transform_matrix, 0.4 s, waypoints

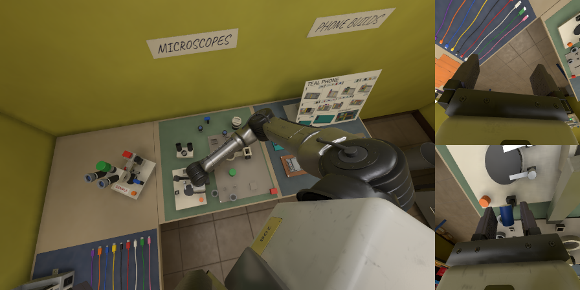R 321 -58 842, -10 16 -98, 72 -67 -18, 43. L 325 375 1142, 0 0 -100, 0 -100 0, 94. Base. Head -50 69. Camera 196 -43 1645, 23 -28 -93, -77 -64 0
right matrix: 0.683 0.724 -0.097 0.321 0.729 -0.667 0.156 -0.058 0.048 -0.178 -0.983 0.842; gripper: 0.043
left matrix: 1.000 0.000 0.000 0.325 0.000 -1.000 0.000 0.375 0.000 0.000 -1.000 1.142; gripper: 0.094
base: 0.000 0.000 0.000
head: -0.873 1.200

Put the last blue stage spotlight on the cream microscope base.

right matrix: 0.683 0.724 -0.097 0.328 0.729 -0.667 0.156 -0.068 0.048 -0.178 -0.983 0.873
head: -0.871 1.199
